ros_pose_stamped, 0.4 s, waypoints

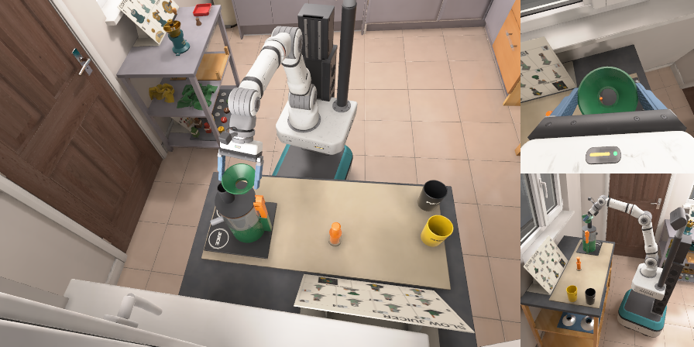R 695 45 386, 62 4 -78, 6 -100 0, 101. Camera 1062 407 1153, -44 -34 -83, -39 91 -16
pose: {position: {x: 0.6954, y: 0.0455, z: 0.3861}, orientation: {x: -0.944, y: -0.029, z: -0.328, w: 0.010}}
gripper: {position: 0.1014}

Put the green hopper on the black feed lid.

pose: {position: {x: 0.7076, y: -0.0188, z: 0.3816}, orientation: {x: -0.945, y: 0.015, z: -0.327, w: -0.008}}
gripper: {position: 0.0914}
